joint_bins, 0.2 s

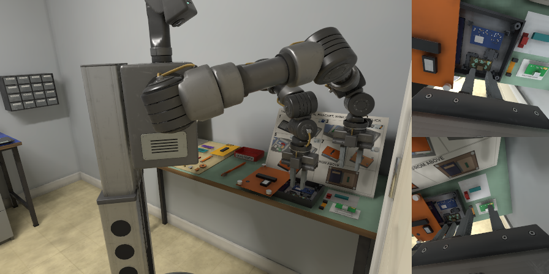R joints 106 -1 -129 61 -62 33 -68, 641 -100 942, 0 0 -100, 67 -74 0, 34. L joints 96 -10 -113 80 -67 10 44, 489 -52 862, 0 0 -100, 68 -73 0, 23. Torso joints 721. Base. Camera 83 -805 1299, 11 95 -30, 99 -13 -4

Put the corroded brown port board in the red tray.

128 127 128 127 128 129 128 78 127 128 128 128 129 127 128 54 128 128 128 128
